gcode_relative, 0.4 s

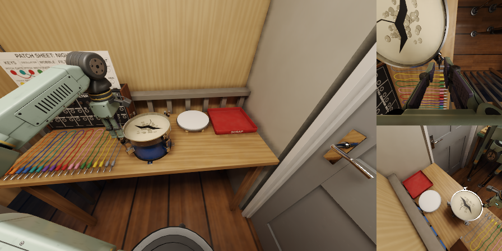R 680 142 198, 0 0 -100, -98 19 0, 20. Head -16 39. Camera 238 -24 533, 75 -21 -63, -28 -96 0

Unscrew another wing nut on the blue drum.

G91 G1 X-0.3 Y0.1 Z-12.6
